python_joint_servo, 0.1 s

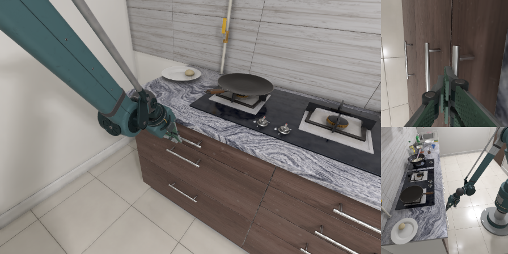R joints -7 32 149 -7 60 104, 875 67 792, 51 -5 -86, 85 -8 52, 0. Torso joints 69. Camera 304 -317 1359, 71 38 -59, 49 -87 3
arm.servo_j([-0.117, 0.557, 2.602, -0.123, 1.042, 1.812])
arm.gripper.move(0.000)
torso.move(0.069)

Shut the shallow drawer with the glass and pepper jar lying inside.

arm.servo_j([-0.112, 0.573, 2.593, -0.121, 1.026, 1.809])
